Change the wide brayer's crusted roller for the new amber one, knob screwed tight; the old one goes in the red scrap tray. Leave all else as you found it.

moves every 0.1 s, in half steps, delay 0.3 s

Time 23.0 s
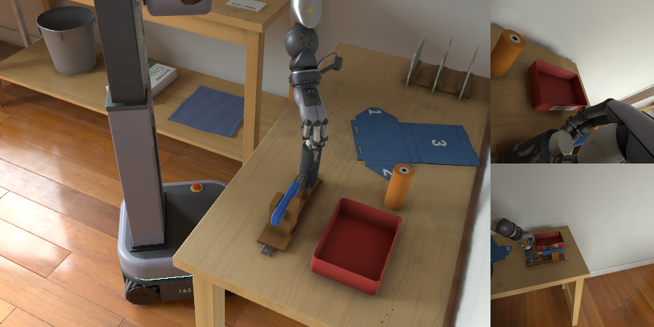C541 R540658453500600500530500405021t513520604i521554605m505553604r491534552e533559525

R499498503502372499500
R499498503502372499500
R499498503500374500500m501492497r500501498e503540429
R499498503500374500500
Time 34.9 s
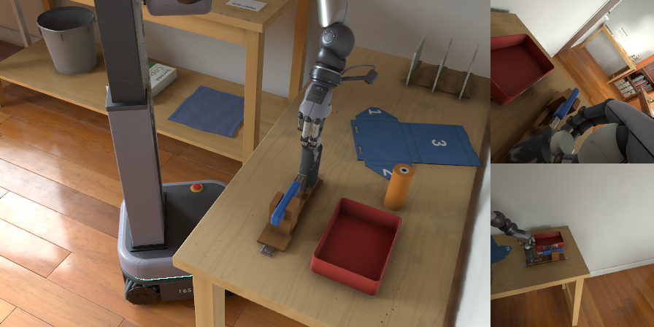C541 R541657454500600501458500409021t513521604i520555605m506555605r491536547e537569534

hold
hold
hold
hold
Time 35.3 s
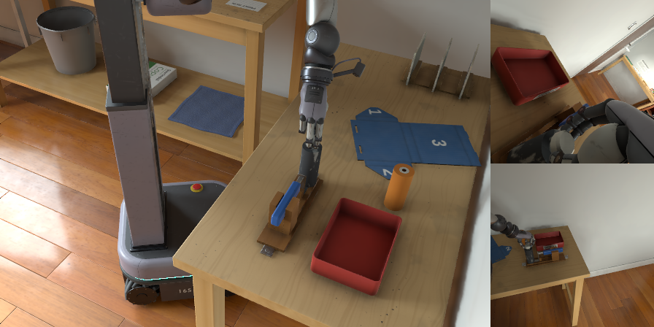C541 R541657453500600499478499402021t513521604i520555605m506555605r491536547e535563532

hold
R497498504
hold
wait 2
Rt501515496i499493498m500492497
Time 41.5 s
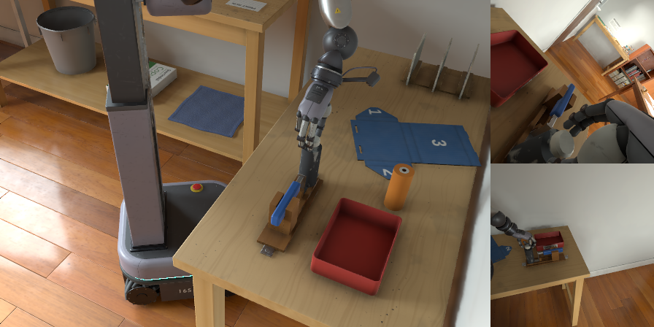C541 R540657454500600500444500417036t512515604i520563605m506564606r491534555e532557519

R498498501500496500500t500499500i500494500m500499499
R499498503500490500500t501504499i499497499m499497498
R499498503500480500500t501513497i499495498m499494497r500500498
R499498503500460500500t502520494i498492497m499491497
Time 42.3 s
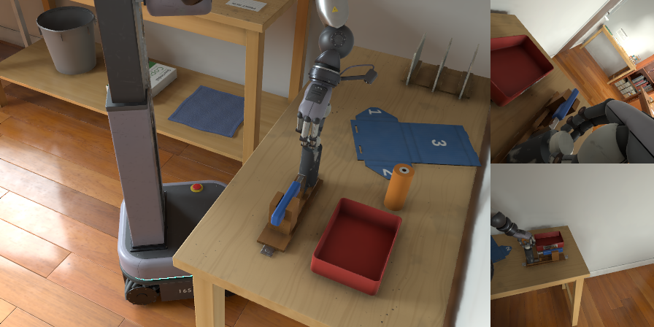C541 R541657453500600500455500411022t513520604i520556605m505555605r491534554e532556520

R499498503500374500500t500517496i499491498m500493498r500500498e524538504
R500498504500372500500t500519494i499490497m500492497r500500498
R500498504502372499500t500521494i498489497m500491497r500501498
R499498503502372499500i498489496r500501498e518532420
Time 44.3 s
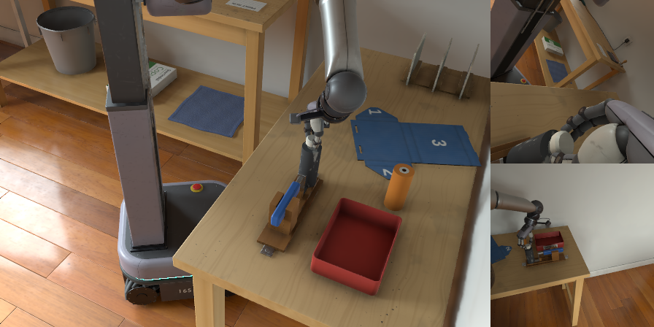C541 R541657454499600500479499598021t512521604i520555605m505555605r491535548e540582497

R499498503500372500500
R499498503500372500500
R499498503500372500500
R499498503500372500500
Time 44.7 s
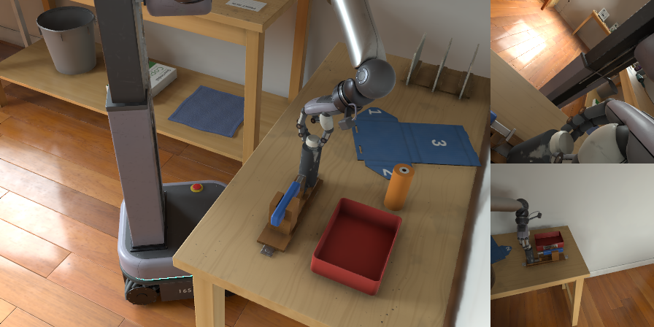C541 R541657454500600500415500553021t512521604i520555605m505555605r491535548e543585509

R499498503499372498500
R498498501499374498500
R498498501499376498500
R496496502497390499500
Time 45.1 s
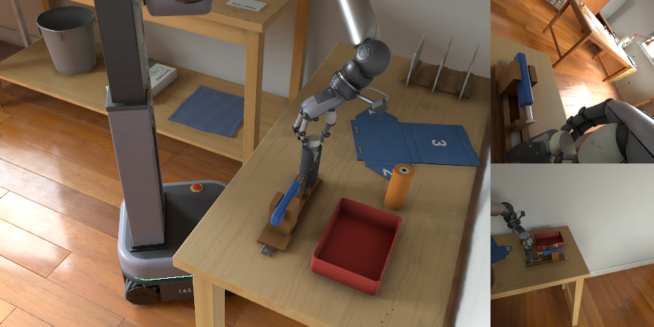C541 R541657454499600501403500477021t512521604i520555605m505555605r491535548e543582526

R496494502497408499500
R498492501498432501500
R498492501498454501500e483454479
R499494503500474500500e489476487
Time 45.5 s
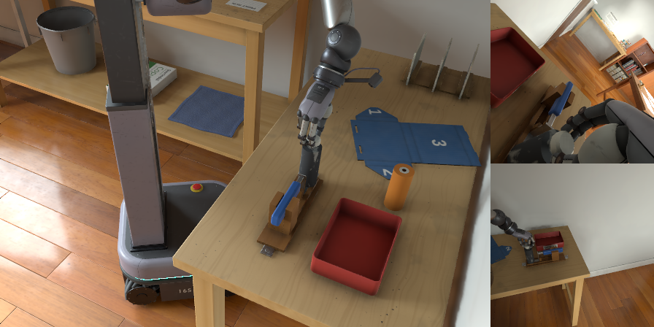C541 R541657453500600500446500416021t511521604i520555605m505555605r491535548e538573536

R499496503
hold
hold
hold
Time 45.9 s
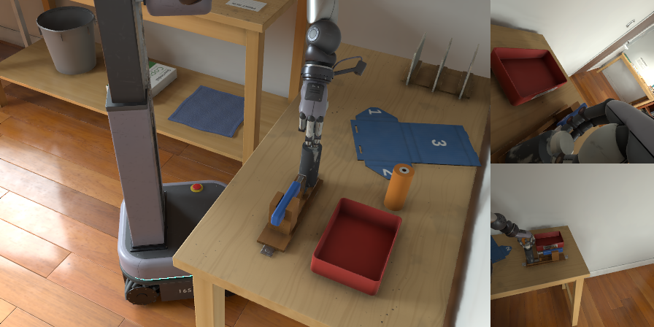C541 R540656453500600500477500403021t511521604i520555605m505555605r491535548e534563533

R498478501500516500500
R498456501500534500500
R507440501500564500500
R517442503499592498500e522566527
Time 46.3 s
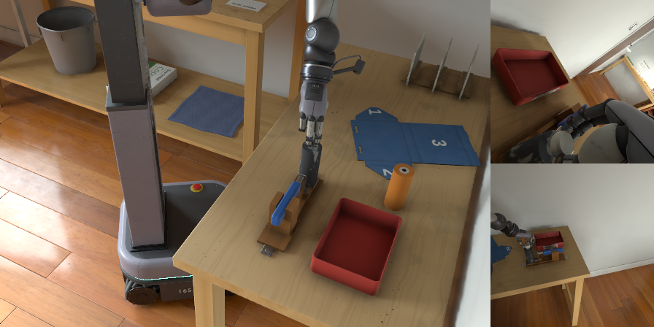C541 R540656454500600500479500402021t511521604i520555605m505555605r491535548e534563533

R530466501500610500500t503520493r500501499
R537494497498616501500
R538518497499616503500
R534528497500616500500
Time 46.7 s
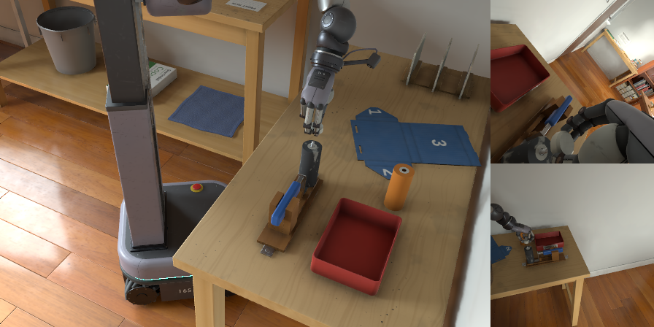C541 R542647453501600500447501415021t511521604i520555605m505555605r491535548e536570539

R532530497500616500500
R530530498500618500500
R529530499500618500500
R527534500501618497500
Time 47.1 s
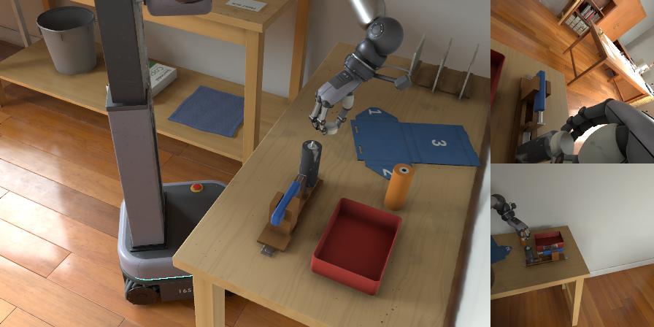C541 R549649452500600500404500471021t511522604i520555605m505555605r491536547e543583527

R525538501501616497500
R522542500501616497500e476514402
R521550501501616497500e473506415
R516558501501614497500
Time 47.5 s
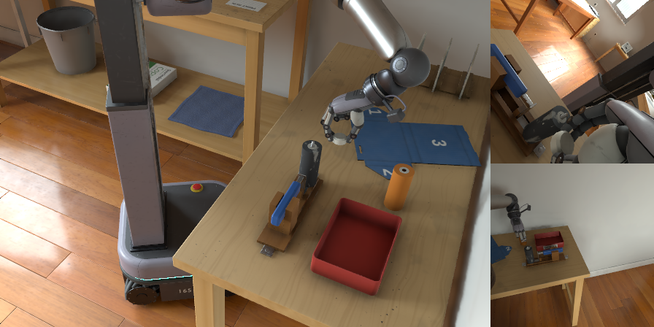C541 R554655452499600499410500543021t511522604i520555605m505555605r491536547e543590507

R512578501501592497500t504520494
R505596502500562500500
R501600502500532500500
R499590503499514498500
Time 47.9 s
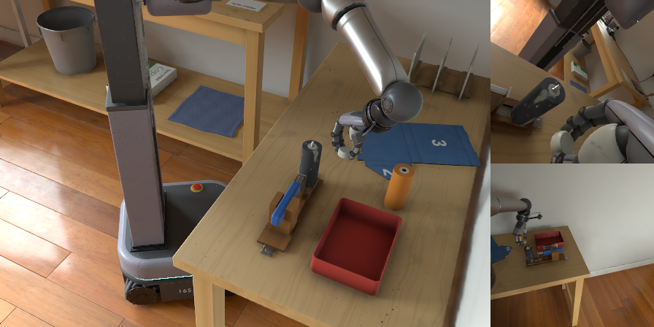C541 R558664451499600500460500592021t511522604i520555605m505555605r491536547e539593492

R499568503
R499544503
R498522501
hold
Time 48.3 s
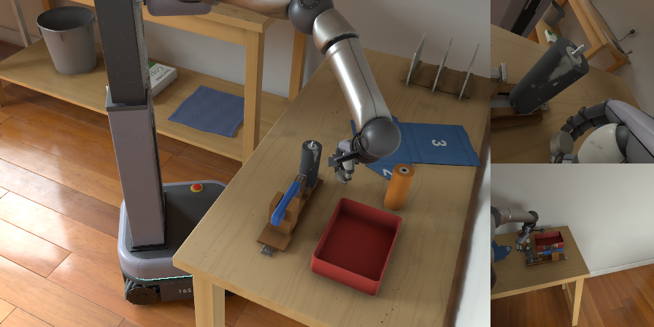C541 R559681451499600500487499599021t512521604i520555605m505555605r491536547e536603486

R498500501
hold
hold
Rt501511498i499494499m500496499
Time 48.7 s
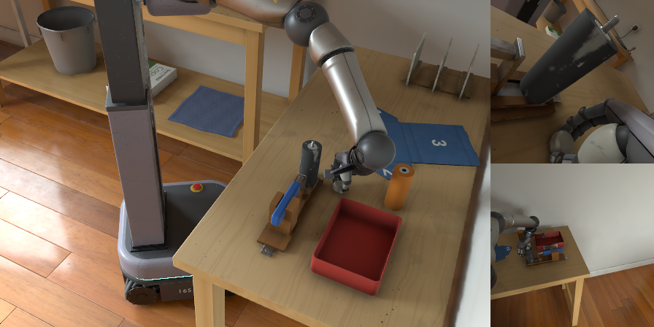C541 R559687451500600500488500599021t512521604i520555605m505555605r491536547e535607485

R499500503500498500500t500499500i500499500m500499500
Rt500499500i500502500m500501500
Rt500498500i500503500m500503500
R498498501500498500500t500497500i500504500m500504500
R498492501500500500500t500493500i500508500m500510500r500499502
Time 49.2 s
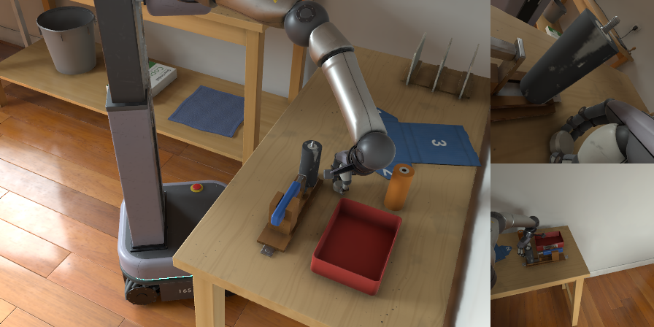C541 R559687451500600500488500599023t512520604i520556605m505555606r491536547e535607485

R498470501500508500500t500486500i500515500m500516500r500498505
R499444503500520500500t500483500i500518500m500519500r500498506
R499412503500540500500r500499505
R495390503500558500500r500500504
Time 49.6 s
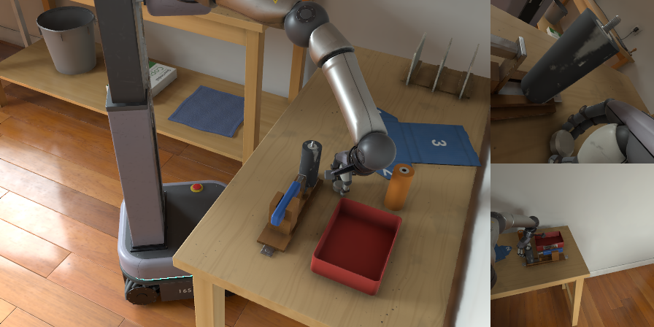C541 R559687451500600500487500599031t512516604i520561605m505560606r491536547e535607485

R479382504500574500500t501498500r500500503
R459388507500580500500
R431414510500576500500
R413442514500564500500
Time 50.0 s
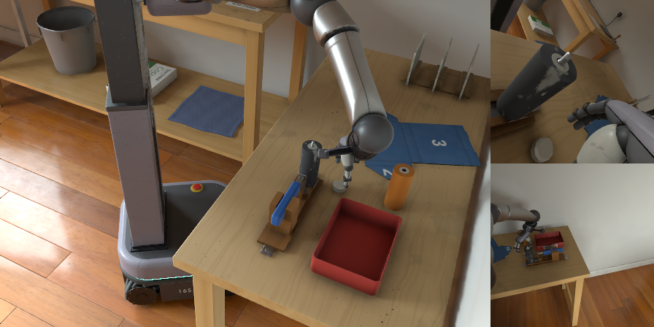C541 R559674451500600500508500600065t512500604i520578605m505578606r491534553e538595488

R417466512501544502500
R436480510501526502500
R463490507
R484496504
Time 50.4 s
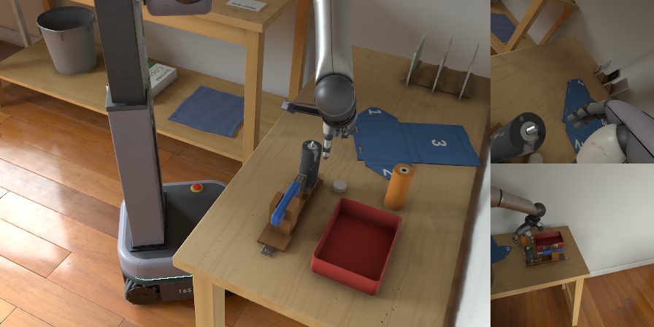C541 R549657452501600500552500585066t513500604i520578605m505579606r491534555e537576494

hold
hold
R499518503t500505500i500496500m500496500
R497536504i500495500
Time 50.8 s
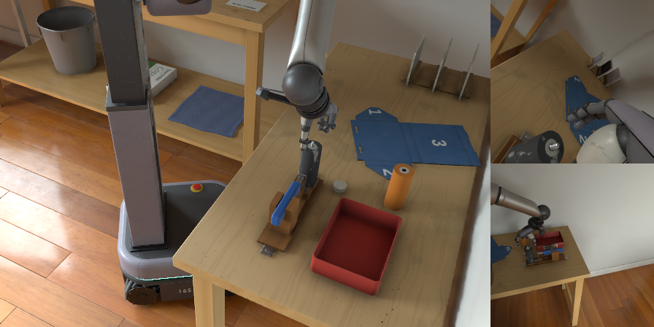C541 R541655454500600500562500579066t513500604i520578605m505579606r491534555e536572495

R497546504t500505500m500495500
R499542503t500505500i500495500m500495500
R501528502t500505500i500495500m500495500
Rt500505500i500495500m500495500
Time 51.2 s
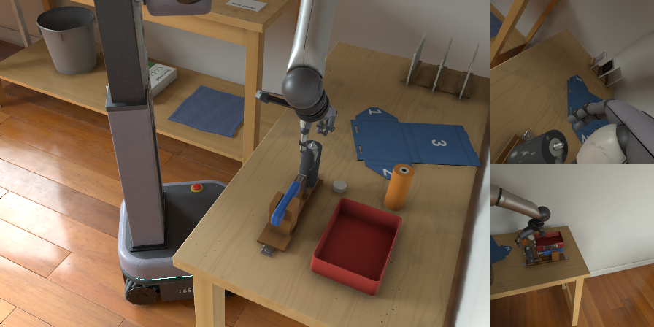C541 R541658454500600500561500579060t513503604i520575605m505576606r491534555e536574494

R499502503t500504500i500495500m500495500
Rt499504500i500495500m500495500
Rt499504500i500495500m500494500
Rt500504500i500495500m500494500
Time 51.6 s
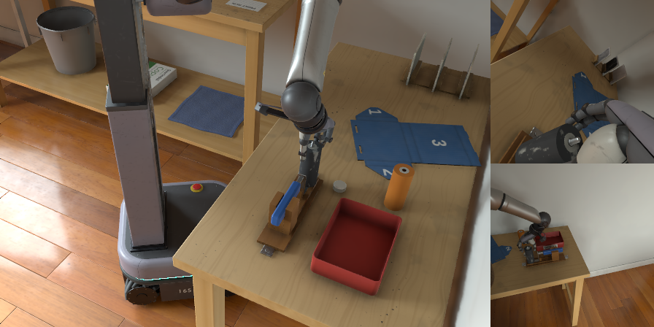C541 R541664454500600500561500579049t513509604i520570605m505571606r491534555e537577492

Rt500504500i500495500m500494500
Rt500504500i500495500m500494500
R499498503t500503500i500498500m500498499
R499498503t501511498i499495499m500495498r500500498
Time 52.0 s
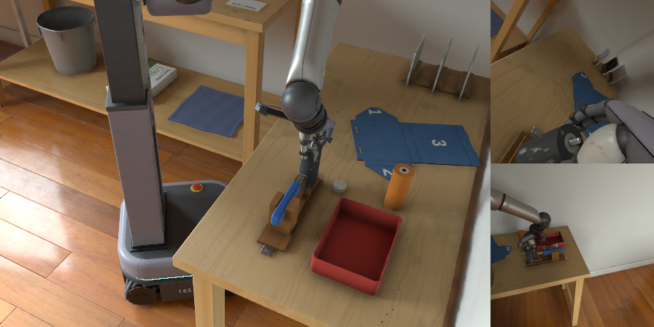C541 R541664454500600500561500579038t512513605i520564605m505564606r491534555e537577492

Rt502520496i499492498m500492497
Rt502522495i499490498m500490497r500500497
Rt502522494i499489497m500488496
Ri499488497r500500498
R499482503r500500498
R499456503500502500500t501522495r500500498
R499424503500504500500
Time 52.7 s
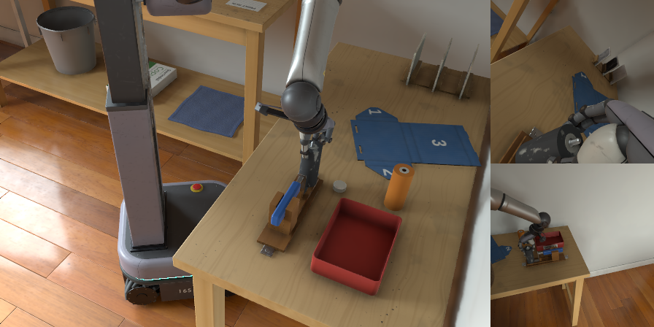C541 R541664454500600500561500579033t513516604i520561605m505561605r491534553e537577493

R499394503500508500500r500501498
R499374503500510500500
R498366501500512500500
R505380488500514500500r500501498
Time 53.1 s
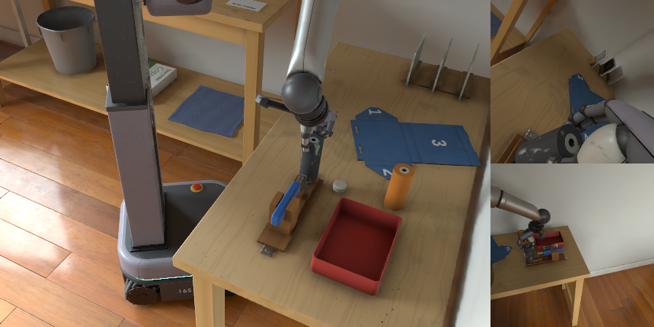C541 R541658454500600501562500578032t513516604i521560605m506561605r491534550e536574495

R521408465500516500500
R535458440500516500500
R548516421500516500500
R553558413500516500500
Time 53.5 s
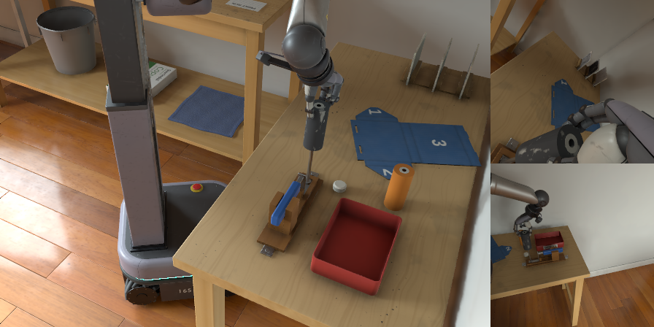C541 R541635453500600500568500574032t513516605i521560605m506561605r491535549e533562501

R555578413499514498500
R553580413499514498500
R550576417499512498500
R545566429
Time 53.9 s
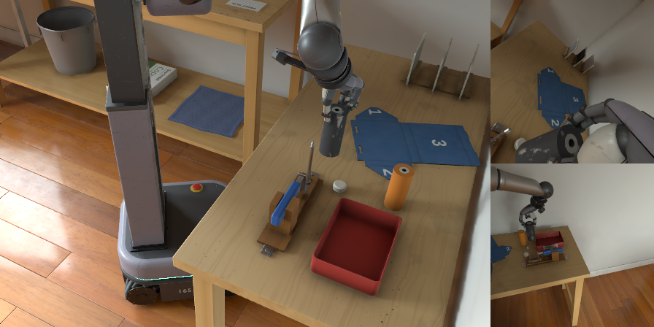C541 R549634441499600501575500567032t513516605i521560605m506561605r491536547e532566492

R535552445497506499500
R522534464
R510516484
hold
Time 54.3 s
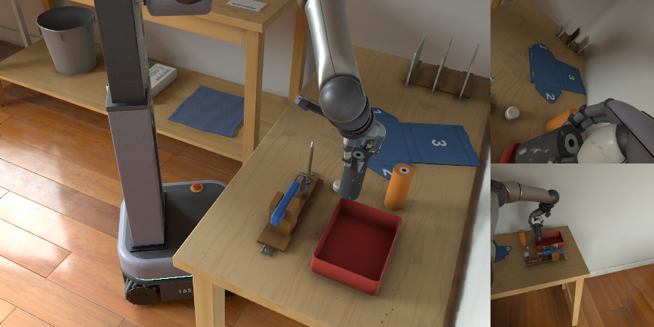C541 R558648425499600501579500561032t512516605i521560605m506561605r491536547e529580477

R498498501499500498500t503522494
hold
hold
R499520503
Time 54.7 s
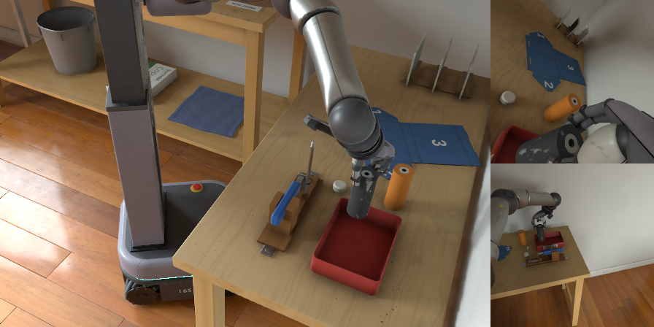C541 R561653421499600500580500560032t512516605i521560605m506561605r491536547e526587472

R499544503
R499562503
R498564501
R498552501499500498500
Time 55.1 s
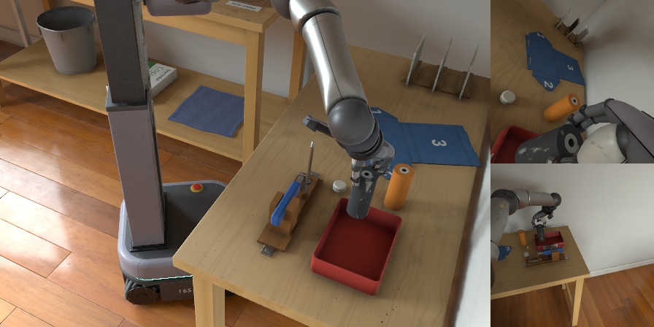C541 R561654420500600500580500560032t513516604i521560605m506561605r491536547e526587472

R497534504
R497516504
hold
hold
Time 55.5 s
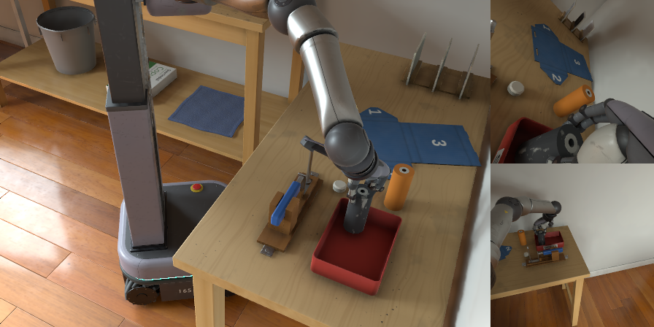C541 R561665420500600500580500560032t514516604i521560605m506561605r491536547e525594470

hold
R498502501t500511498i499495499m500494499
R499502503500498500500t500499500i500499500m500499500
R499500503t500499500i500502500m500502500
Rt500498500i500503500m500503500
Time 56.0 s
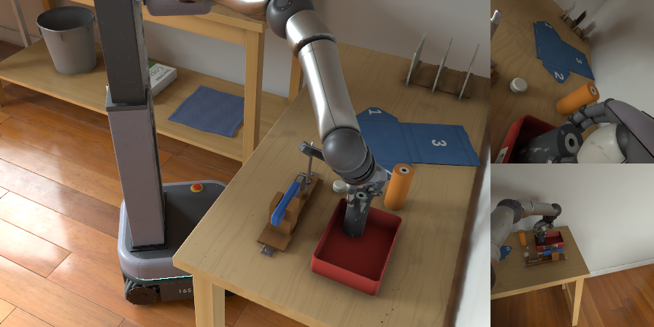C541 R561667420500600500580500560032t514516604i521560605m506561605r491536547e525596470

R498500501500498500500t500497500i500504500m500504500
R499494503t500493500i500508500m500508500r500499502
R499470503500500500500t500486500i500515500m500515500r500499504
R503444505500502500500t500489500i499513500r500498505
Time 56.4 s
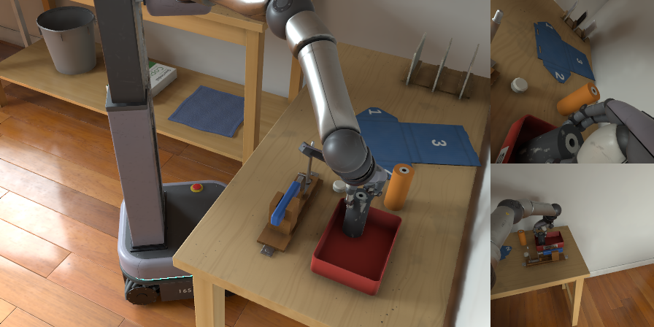C541 R561668420500600500579500561038t513513604i521563605m506563605r491536547e525596469

R521426519r500499505
R543426537500502500500t499498500r500499504
R570456557r500500503
R586494569
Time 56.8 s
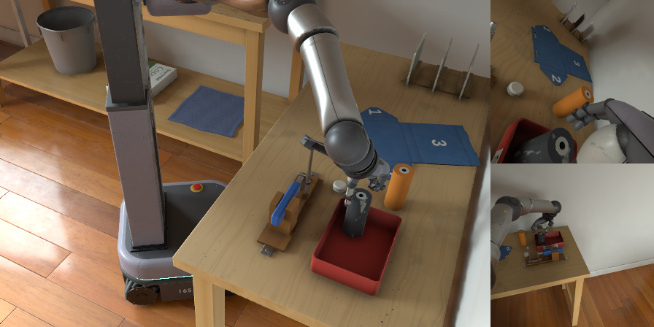C541 R562662421500600500580500561064t513501605i520577605m506577606r491534552e525593470

R592520573
R586526569
R570522557
R550514542
